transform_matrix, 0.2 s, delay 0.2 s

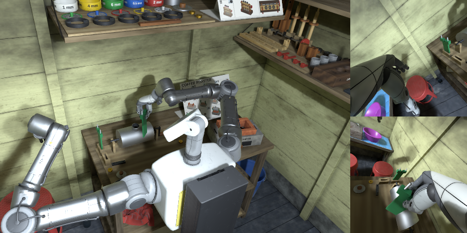R 566 -24 294, 1 1 -100, 70 71 1, 3, tips 17 39 134, 25 58 136, 6 58 135, -11 55 132. L 483 470 321, 0 0 -100, -100 0 0, 104, tips 9 10 133, 25 -112 135, 7 -113 135, -11 -113 131. Base. Camera -594 500 1202, 69 -43 -58, -49 -87 7
right matrix: -0.712 0.702 0.011 0.566 0.702 0.712 0.007 -0.024 -0.002 0.013 -1.000 0.294; gripper: 0.003; thumb: 0.017 0.039 0.134; index: 0.025 0.058 0.136; middle: 0.006 0.058 0.135; ring: -0.011 0.055 0.132
left matrix: 0.000 -1.000 -0.002 0.483 -1.000 0.000 -0.003 0.470 0.003 0.002 -1.000 0.321; gripper: 0.104; thumb: 0.009 0.010 0.133; index: 0.025 -0.112 0.135; middle: 0.007 -0.113 0.135; ring: -0.011 -0.113 0.131
base: 0.000 0.000 0.000

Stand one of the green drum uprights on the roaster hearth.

right matrix: -0.421 0.907 0.001 0.548 0.907 0.421 -0.002 -0.124 -0.002 0.000 -1.000 0.295; gripper: 0.001; thumb: 0.019 0.059 0.127; index: 0.023 0.045 0.131; middle: 0.006 0.052 0.132; ring: -0.011 0.053 0.131
left matrix: 0.000 -1.000 -0.002 0.483 -1.000 0.000 -0.001 0.470 0.001 0.002 -1.000 0.321
